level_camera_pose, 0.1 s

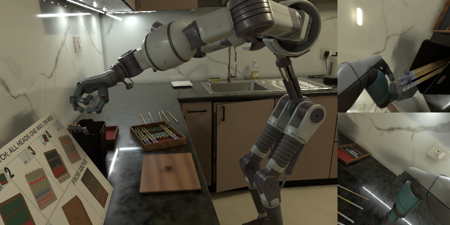R -163 218 1689, 0 100 0, -98 0 -18, 119, tips 21 -14 152, 30 130 154, 6 130 154. L -293 252 914, -17 69 -70, 97 23 -1, 0, tips 24 -44 132, 27 -73 135, 9 -54 92. Base. Camera 1284, -1 28 96, 100 4 0
R459554672500600500402500482119t500500500i500500500m500500500 L427563478483569430597523499000t500500500i500500500m500500500 B500500500

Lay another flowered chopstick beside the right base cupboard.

R459555672500600500402500482119 L428566479466565432593534487000t500500501i500500501m500500501
